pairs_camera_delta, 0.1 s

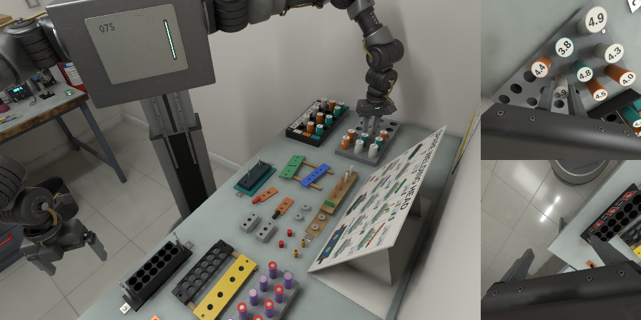R -390 245 669, 11 76 64, 96 -24 12, 110. L 488 -116 1058, 11 76 64, -99 7 10, 25. Base. Camera 713, -12 -76 -64

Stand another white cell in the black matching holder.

R: position x=+0 y=+0 z=+0 | L: position x=-8 y=-32 z=-23 grip=-25 | base forward=+0 left=+0 turn_left=+0.0
